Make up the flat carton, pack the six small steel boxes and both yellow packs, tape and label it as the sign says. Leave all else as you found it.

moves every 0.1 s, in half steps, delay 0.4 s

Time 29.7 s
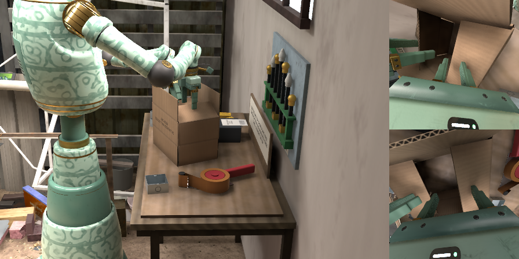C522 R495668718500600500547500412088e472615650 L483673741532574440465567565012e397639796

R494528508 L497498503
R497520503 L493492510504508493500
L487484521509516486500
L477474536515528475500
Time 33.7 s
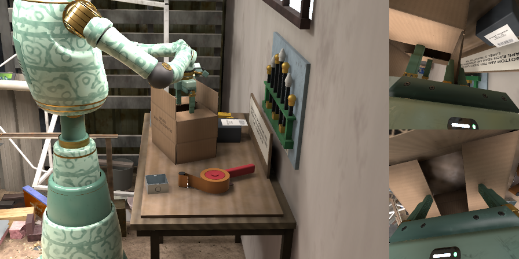C522 R491674725500600500546500411110e471618656 L502666754533570437589500546003e413626796

L499500499501500499500
L496500499504500493500
L494500497509498486500
L492502497513498479500
L490502496516500471500
L489504494520500464500
L489506494523500458500
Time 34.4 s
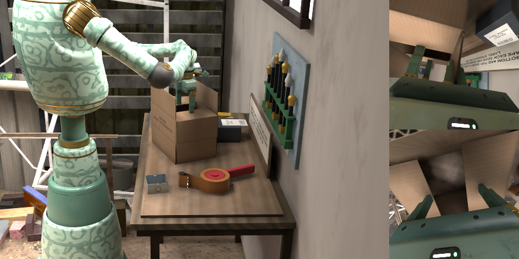C522 R491674725500600500546500411110e471618656 L502666754535570438589495546003e410629797

L487508493525500457500e438542488
L487510493525500457500
L489510494522500459500
R500500497 L492510494519500465500
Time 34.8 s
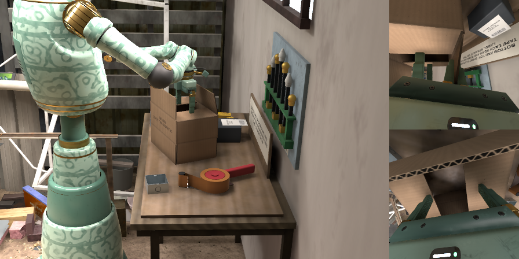C522 R491674725500600500546500411110e471618656 L500666752552567447584469544003e400636798

R497472494 L494508497513502473500
R493436493 L497506497510502482500
R490408490 L499506499506500489500
R487394490500498500500e530446485 L499504499503500494500
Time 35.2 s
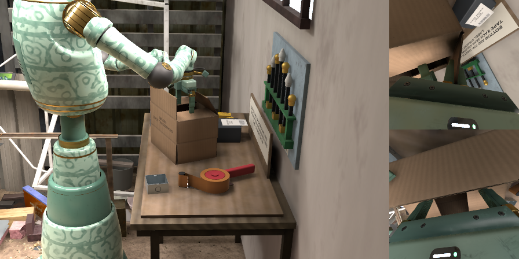C522 R491674725500600500546500411110e471618656 L497667751570557457572441538003e390642796

R483406491500482500500e523452489
R482430493500462500500e516464493
R480460494500438500500e506486497
R477488497499418501500e497508500
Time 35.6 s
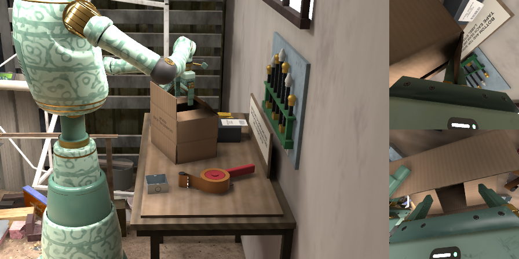C522 R489662724500600500546500411110e474612654 L496668751577550460562429532003e385644794

R475500497499410501500e491518503
R476500495499410499500e490520501
R476500495499410499500e490522501
R476500498500410500500e490522504
